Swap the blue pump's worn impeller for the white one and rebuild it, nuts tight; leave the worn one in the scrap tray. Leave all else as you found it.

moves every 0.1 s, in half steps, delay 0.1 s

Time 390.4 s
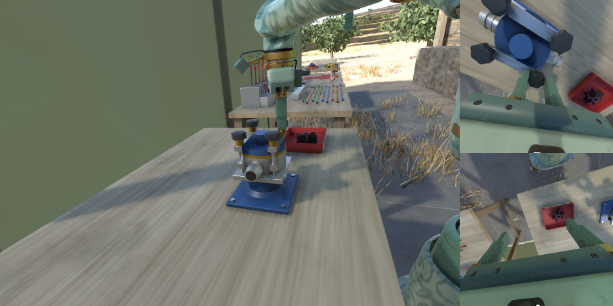C521 R596487468500600500459500409110e656452504 L525540386500600499521501598029e545479318

L506502499500620500500
L506502499500618500500
L504502499500618500500
L504502499500618500500
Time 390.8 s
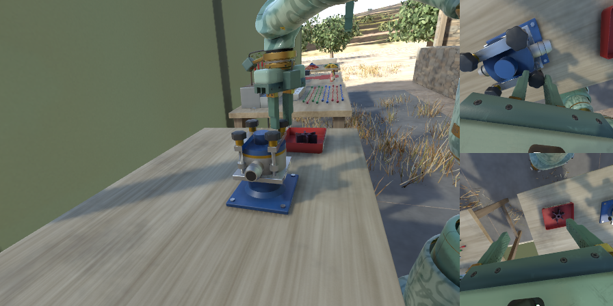C521 R596487468500600500459500409110e656452504 L525541386500600499589501546029e545476318

L504502499500594500500
L500498500500476500500
hold
hold
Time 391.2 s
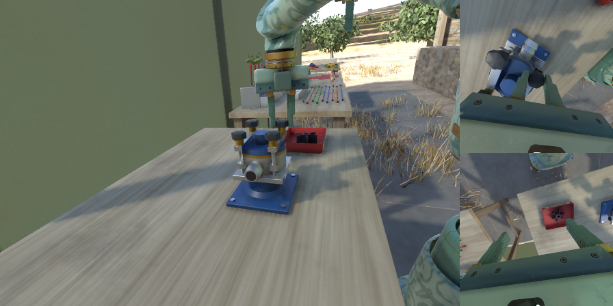C521 R596487468500600500459500409110e656452504 L525541387500600499600500505029e545474319

hold
hold
L502500498500530500500
L502498498500564500500
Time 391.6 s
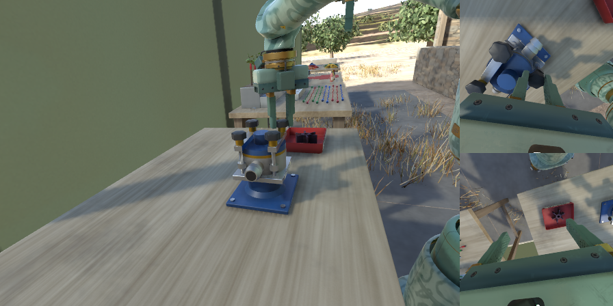C521 R596487468500600500459500409110e656452504 L525541387500600499599500512029e545474319

L502498498500582500500
L500498500500578500500
L500498500500552500500
hold
